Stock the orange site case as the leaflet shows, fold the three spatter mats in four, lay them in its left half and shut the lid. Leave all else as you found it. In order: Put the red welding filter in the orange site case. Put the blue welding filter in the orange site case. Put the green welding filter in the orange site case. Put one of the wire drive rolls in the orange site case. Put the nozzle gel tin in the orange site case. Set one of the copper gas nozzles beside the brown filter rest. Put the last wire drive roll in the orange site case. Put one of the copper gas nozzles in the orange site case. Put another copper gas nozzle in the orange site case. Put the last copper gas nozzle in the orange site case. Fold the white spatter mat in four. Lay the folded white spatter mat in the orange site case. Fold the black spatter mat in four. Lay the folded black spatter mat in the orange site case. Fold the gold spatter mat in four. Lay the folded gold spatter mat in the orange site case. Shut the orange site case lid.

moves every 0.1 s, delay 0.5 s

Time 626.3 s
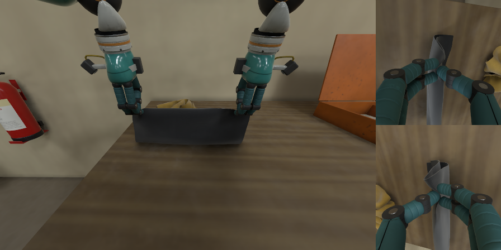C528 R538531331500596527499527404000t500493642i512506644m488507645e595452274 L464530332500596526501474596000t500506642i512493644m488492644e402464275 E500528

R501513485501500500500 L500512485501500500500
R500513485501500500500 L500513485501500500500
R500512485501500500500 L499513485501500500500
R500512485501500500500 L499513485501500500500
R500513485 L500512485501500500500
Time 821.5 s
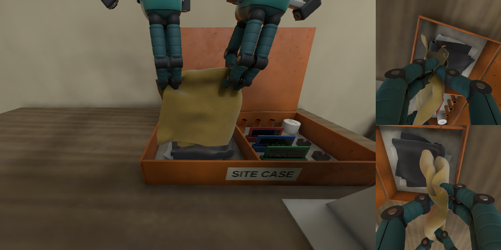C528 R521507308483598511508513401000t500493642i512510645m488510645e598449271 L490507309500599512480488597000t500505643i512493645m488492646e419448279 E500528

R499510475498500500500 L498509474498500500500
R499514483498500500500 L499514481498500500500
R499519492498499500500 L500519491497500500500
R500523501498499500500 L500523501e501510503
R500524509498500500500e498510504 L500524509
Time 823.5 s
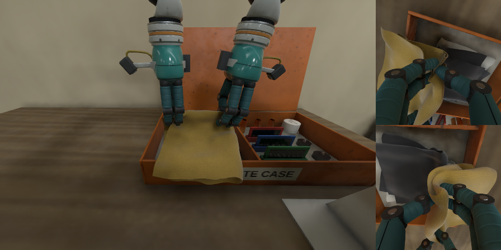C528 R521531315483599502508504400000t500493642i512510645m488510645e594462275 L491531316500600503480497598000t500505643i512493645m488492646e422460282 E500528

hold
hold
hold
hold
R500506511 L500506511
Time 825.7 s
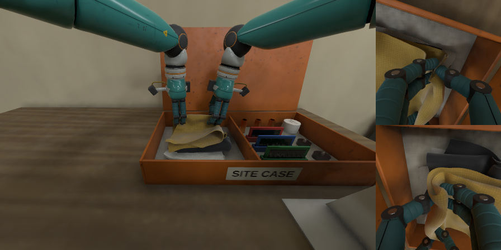C528 R522547349482598508509510401000t500493642i512510645m488510645e571475282 L492548349500600509480491597000t500505643i512493645m488492646e450476283 E500528

hold
hold
R500499495 L500499496
R500498489 L501498489
R500498483 L500498483
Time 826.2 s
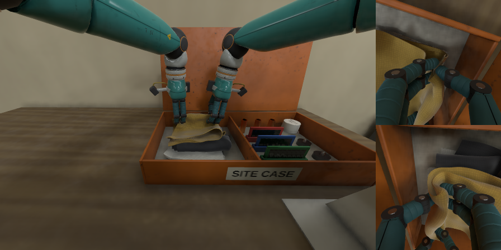C528 R522548352482598509509511401000t500493642i512510645m488510645e568476283 L492548352500599511480489597000t500505643i512493645m488492646e454477282 E500528

R500498478 L500497478
R501497476 L500496476
R501496476e520490495 L500495476
R500494477 L500493477
R500490478 L500490478
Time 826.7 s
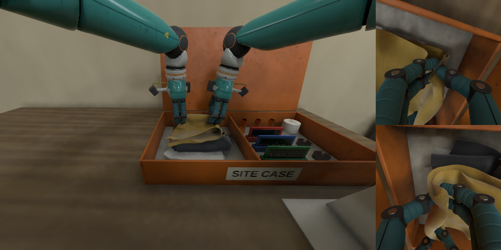C528 R522547349482598510509511401000t500493642i512510645m488510645e571476282 L492548349500599511480489597000t500505643i512493645m488492646e450476283 E500528

R500490479499500500500 L500489478
R500488480 L500488479
R500487480 L500487480
R501486480 L500486481
R501485482499500500500 L500484483499500500500
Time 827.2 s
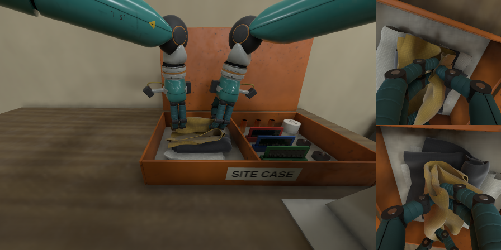C528 R522545336482598510508512401000t500493642i512510645m488510645e583472280 L492545337500599512480489597000t500505643i512493645m488492646e435471284 E500528

R500483484 L500483484
R500482485499500500500 L500482485
R500481485 L501481485499500500500
R500481486499500500500e506486496 L501480485498500500500
R500481486e505486497 L500480486
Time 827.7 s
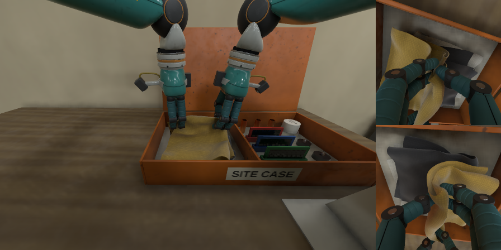C528 R522538325483598510508512401000t500493642i512510645m488510645e591467277 L492538326500599512480489597000t500505643i512493645m488492646e427466283 E500528

R500480487498499500500e505487497 L500480488
R500480489 L500480489499499500500
R500477493499499500500 L500477491499499500500
R500477495499498500500 L500477493498498501500
R500477496498498500500 L500477494e502485497
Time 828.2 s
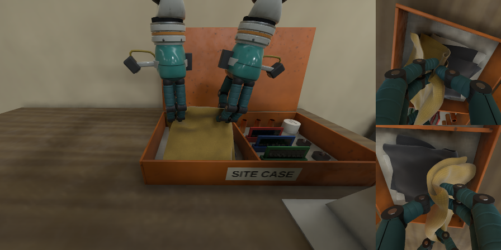C528 R522528317482598509508511401000t500493642i512510645m488510645e595460275 L492528318500600510479490597000t500505643i512493645m488492646e423460282 E500528

R500477496498498500500 L500477494498498500500e501485497
R500478497498498501500 L500479495
R500484497 L500484496498499500500
R500487498499499500500 L500487497499499501500
R500490498 L500491498
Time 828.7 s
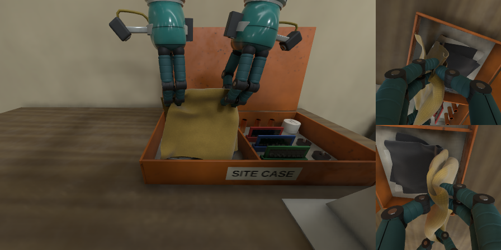C528 R522516313482598507510509401000t500493642i512510645m488510645e597454273 L492516313499600508477492597000t500505643i512493645m488492646e421453281 E500528

R500495499500499500500 L500496499
hold
hold
hold
hold
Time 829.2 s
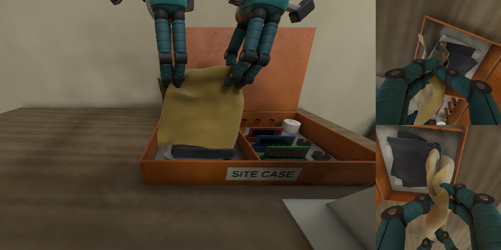C528 R522507311481598504513506401000t500493642i512510645m488510645e597450272 L492507310499600506475494597000t500505643i512493645m488492646e422447280 E500528

hold
hold
hold
hold
hold
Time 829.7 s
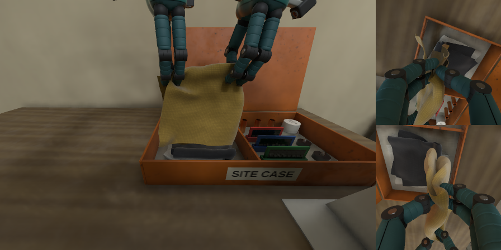C528 R522506311481598504513506401000t500493642i512510645m488510645e597449272 L492506310499600506475494597000t500505643i512493645m488492646e422446280 E500528

hold
hold
hold
hold
hold
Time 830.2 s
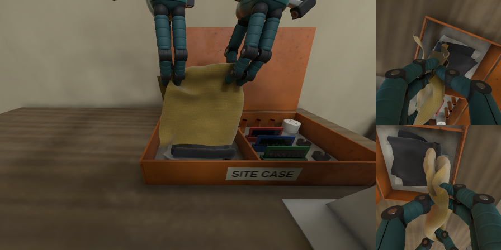C528 R522506311481598504513506401000t500493642i512510645m488510645e597449272 L492506310499600506475494597000t500505643i512493645m488492646e422446280 E500528

hold
hold
hold
hold
hold
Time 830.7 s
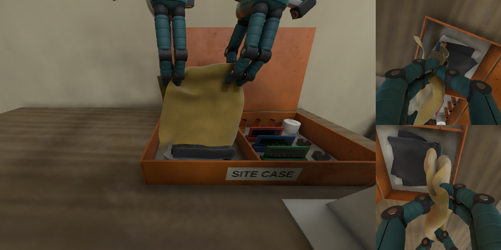C528 R522506311481598504513506401000t500493642i512510645m488510645e597449272 L492506310499600506475494597000t500505643i512493645m488492646e422446280 E500528

hold
hold
hold
hold
hold
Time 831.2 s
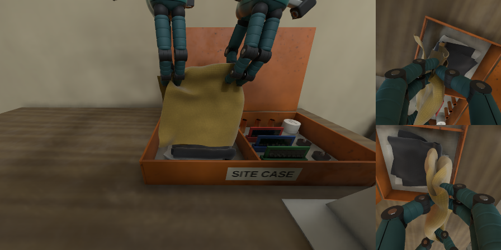C528 R522506311481598504513506401000t500493642i512510645m488510645e597449272 L492506310499600506475494597000t500505643i512493645m488492646e422446280 E500528

hold
hold
hold
hold
hold
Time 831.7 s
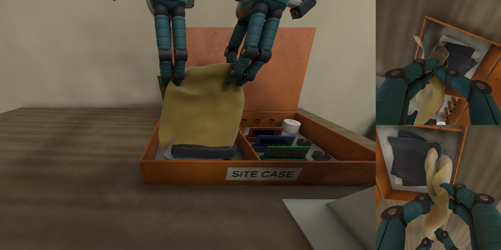C528 R522506311481598504513506401000t500493642i512510645m488510645e597449272 L492506310499600506475494597000t500505643i512493645m488492646e422446280 E500528

hold
hold
R501504501500501500500 L501504501
R502509502500502500500 L502509503500501499500
R502515503500503499500 L502515506500503499500
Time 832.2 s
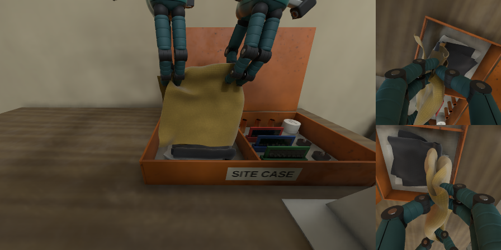C528 R522506311481598504513506401000t500493642i512510645m488510645e597449272 L492506310499600506475494597000t500505643i512493645m488492646e422446280 E500528

R502518505500504499500 L502517509500504499500
R502518510500504500500 L502516512499503499500
R502515514499503500500 L501514515499503500500
R501512517499502499500e491504506 L500512517
R499511518499502499500e489504506 L500511519500502499500
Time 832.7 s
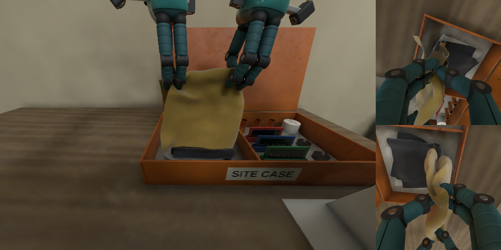C528 R522508311482598504512506401000t500493642i512510645m488510645e597450272 L492508311499600506476494597000t500505643i512493645m488492646e422448280 E500528

R499510519e490506506 L500511519
R500510519e490507505 L500509519500501500500
R500511519e490508505 L500510519
R500509520e490507505 L500509520
R500510519e490508505 L500511519
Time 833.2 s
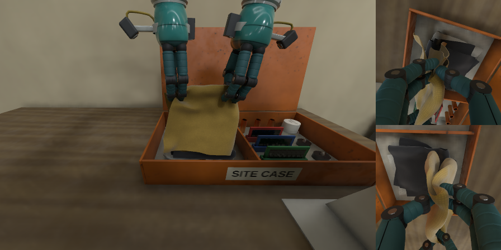C528 R523517318483599503506504400000t500493642i512510645m488510645e595454274 L493517319500600504482496598000t500505643i512493645m488492646e425453282 E500528

R500511519501500500500e490508505 L500511519
R499511518502500501500e490507504 L500511519502500500500
R500513517502500500500 L500514517502499500500
R500513516502499500500 L500513517502499500500
R499514516502499500500 L500514516502499500500
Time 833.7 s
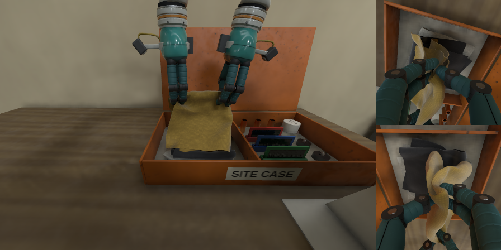C528 R523523328483599503505504400000t500493642i512510645m488510645e589458277 L493522329500600504483497598000t500505643i512493645m488492646e430458283 E500528

R500514517502499500500 L500515516502499500500
R500514516502499500500 L500515516502499500500
R500515515503500500500 L500516515503499500500
R500516514503500500500 L500517514503499500500
R500517513503499501500 L500518513503499500500
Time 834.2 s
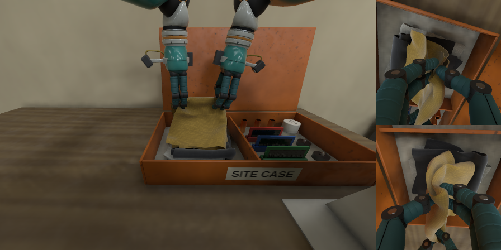C528 R523530338483598505506506400000t500493642i512510645m488510645e583463280 L493529339500600506482494598000t500505643i512493645m488492646e437463284 E500528

R500517513503499500500 L500518512503499500500
R499518512504499500500 L500518511504499500500
R499518510504500500500 L499519510504500500500
R500517507504500500500 L500518507503500500500
R501515505503500500500 L500515506503500500500
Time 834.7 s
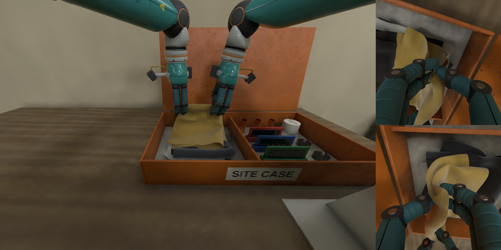C528 R523538346483598509507510401000t500493642i512510645m488510645e577469282 L493538347500600510480491598000t500505643i512493645m488492646e444469284 E500528

R500511504502500500500 L500512504503500500500
R500509502502500500500 L500509502
R500504501 L500504501501500500500
hold
hold
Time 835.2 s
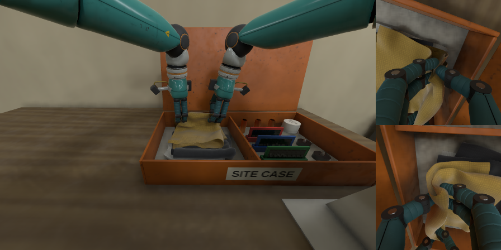C528 R523547351483597514508516402000t500493642i512510645m488510645e573475282 L493547352500599515480486597000t500505643i512493645m488492646e450475283 E500528

hold
Rm500485493 Lm500517491
Rt500509496i500491496m500492496 Lt500489494i500509496m500510495
Rt500494501i500504500m500505500 Lt500506500i500495500m500496499
Rt500483504i500514502m500514502 Lt500517503i500486502m500487501
Rt500481504i500516502m500515502 Lt500519503i500484501m500485501
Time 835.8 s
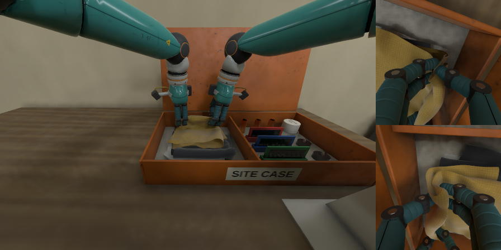C528 R523550352483597517508518402000t500493642i512510645m488510645e573477282 L493551353501598518480483596000t500505643i512493645m488492646e450477283 E500528

Ri500512502 Lt500515502i500488501
Rt500495501m500505501 Lt500506501m500495501
Rt500499500i500501500 Li500499500m500499500
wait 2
R500496501 L500495501
R500490501 L500490501
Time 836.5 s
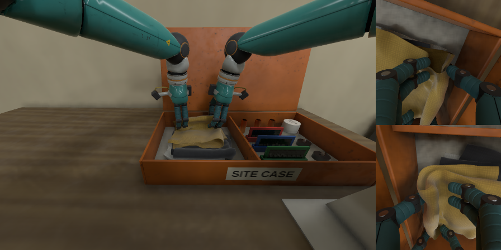C528 R523550352483597517508518402031t500475645i512523647m488523646e573477282 L493551353501598518480483596027t500522645i512479646m488479646e450477283 E500528

R500483502501500500500e502487501 L500483502501500500500
R500480502 L500480503502500500500
R500478503502500500500 L500478503502500500500
R500479503503500500500i500501500 L500479503503500500500i500499500m500499500
R500479500 L499479500
R501480495t500498500i500502500m500501500 L499480495t500502499i500497500m500497500
R502482490499500500500 L499481490499500500500
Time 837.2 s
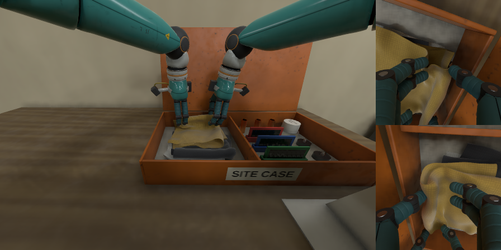C528 R523546353483597517508519402033t500474645i512524647m488525647e573474282 L493547354501598518480482596029t500524646i512478646m488478646e449475283 E500528

R502483487498500500500t500498500i500502500m500502500 L498483487498500501500t500504500i500497500m500497500
R502482486498500500500 L498482486498500500500
R502483486498500500500t500498500i500502500m500503500 L499482486497500500500t500504500i500497500m500497500
R502484485498500500500 L498484485t500502500
R502486484498500500500t500497500i500503500m500503500e511487496 L498486484498500500500t500503500i500496500m500496500
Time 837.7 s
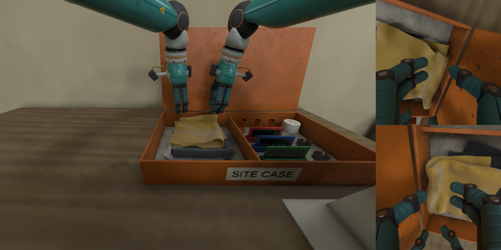C528 R523536354483596520508522403033t500474645i512525647m488525647e577468282 L493536354500598522480478596030t500524646i512477646m488477646e444468284 E500528

R502487482 L498487482
R502489481t500497500i500503500m500503500 L498489480t500504500i500496500m500496500
R503490480t500497500i500503500 L498490480
R503490481t500497500i500503500m500503500 L498490481t500504500i500497500m500497500
R502491483t500497500i500503500m500503500 L498491483
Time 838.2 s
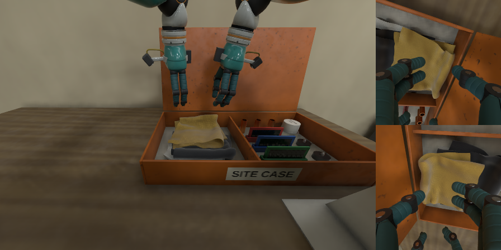C528 R525526346483597518508519402039t500471646i512528647m488528647e583462280 L492526346500598519480482596040t500529645i512473646m488473647e437461284 E500528

R501493485t500497500i500503500 L498493485i500498500m500498500
R501496488499500500500t500498500 L498495489i500498500m500498500
R501497492 L499496492
R501498496 L500498496
hold
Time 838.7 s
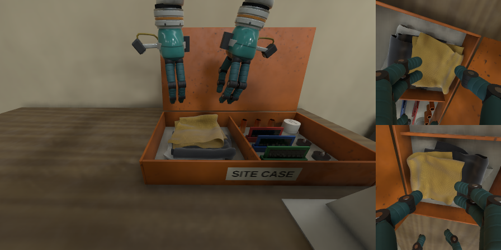C528 R526519335483597517508519402047t500467646i512532647m488532647e591457276 L491520336500598518480482596048t500533645i512468646m488468647e429455283 E500528

hold
L500500500
R500500500 L499499500
R501498498 L495498503501499497500
R501495496499500499500t500501500i500499500 L490496506502498494500
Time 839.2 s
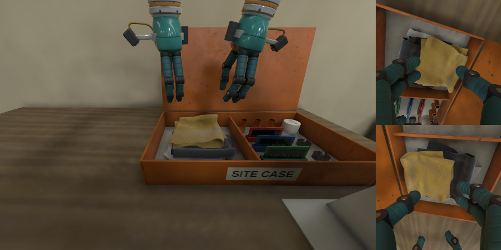C528 R526517330483597517508518402052t500465645i512534647m488534647e595455274 L490517331500598518480482596052t500535645i512466646m488466646e425453282 E500528

R501491493499501499500 L483494509502498490500
R502489491499501498500m500499500 L478491512503498487500
R503488490499501498500 L476490513504497486500
R503488490499501498500i500499500e503488496 L476490513504496486500
R503489489499501498500t500501500 L477491513503497486500
R503488489499501498500m500499500 L477491513504497485500t500499500i500501500m500501500
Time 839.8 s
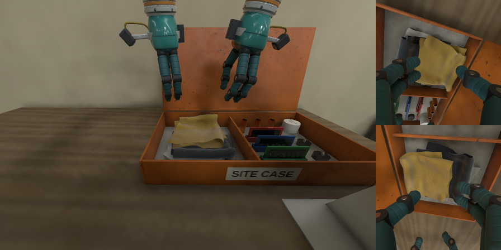C528 R527516329483597516508518402052t500465645i512534647m488534647e595454274 L488516332504598519478482596052t500535645i512466646m488466646e421453281 E500528

R503489490498501498500t500501500i500499500 L476491513504497485500t500499500
R502488490498501498500 L476491513504497486500t500499500
R502488490t500501500i500499500 L476491514504496486500t500501500
R503488490499501498500m500499500 L477491513504496486500t500501500
R503489490499502498500t500504499i500496499m500496499 L477491513504497486500t500501500
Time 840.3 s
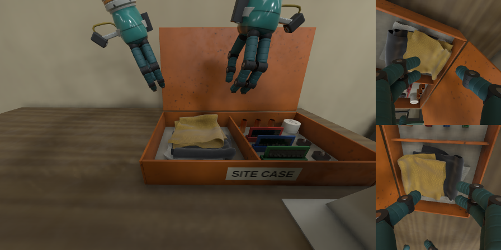C528 R528509324487598515507516402050t500466646i512533647m488533647e596449272 L476511339527593526468483593052t500535645i512466646m488466646e403456275 E500528

R502489489499502498500t500501500i500499500m500499500 L477491513504497486500t500499500
R502489489498501498500t500504499i500497499m500497499 L479492514504497486500
R503488490t500500501i500499500m500499500 L482492515504497486500
R503488490499501498500m500499500 L490493518504497486500
R503488490498502498500t500500501 L498495520504497486500
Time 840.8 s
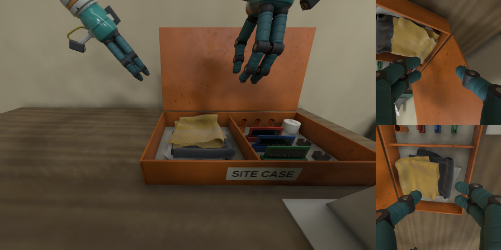C528 R530503318490599513505514401048t500467646i512532647m488532647e598445270 L464506346549580534458487590051t500535645i512466646m488466646e389462267 E500528

R503489490498501498500 L503496521504497486500
R503489490499501498500t500502499 L505496523503496486500
R502488490499501498500t500501499i500499500 L507496523504496486500
R502488490499501498500t500501500i500499500 L507497523504496486500
R503489490499501498500m500499500e501490495 L507497523504497485500
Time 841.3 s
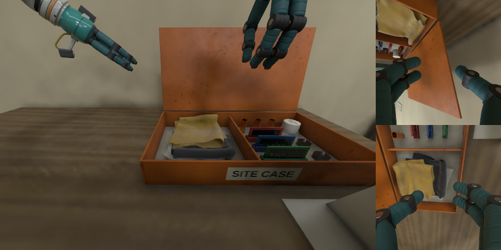C528 R531497312494599511503512401043t500469646i512530646m488529646e599441269 L455501355566562542451493587051t500534645i512466646m488466646e384469262 E500528

R503489490498501499500 L507496523504497486500
R503490491498501499500i500499500 L506497520504497488500
R502491492499501499500 L505498517503497489500
R501493495 L504499513502497492500
R501495496499500499500 L503499509501498495500
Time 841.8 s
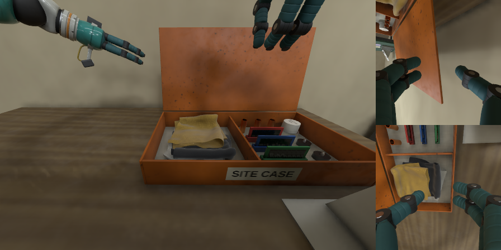C528 R532491307497600509502509400041t500470645i512529646m488529647e599438267 L458499366576543549445501584051t500534645i512466646m488466646e390480266 E500528

L501499504501499497500
hold
L500500500
hold
L501500500
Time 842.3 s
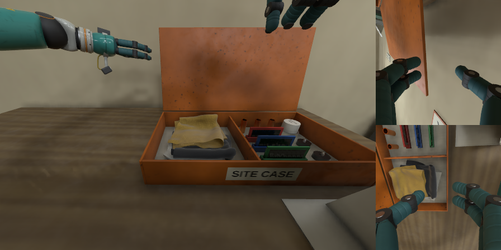C528 R534485302499600508500508400040t500471646i512528646m488529647e600434265 L462496377581521555442510581051t500534645i512466646m488466646e400488271 E500528

L504500500
L508500500
L513500500i500501500m500501500
L517500500
L519500500
L519500500
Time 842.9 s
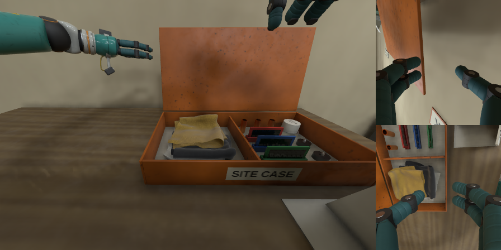C528 R534485302500600507500507400040t500471646i512528646m488529647e600434265 L462496378581518556442510580051t500534645i512466646m488466646e402489271 E500528

L518500499t500496500i500503500m500503500
L517500499t500499500i500501500m500501500
L516500500
L514500500
L510501500
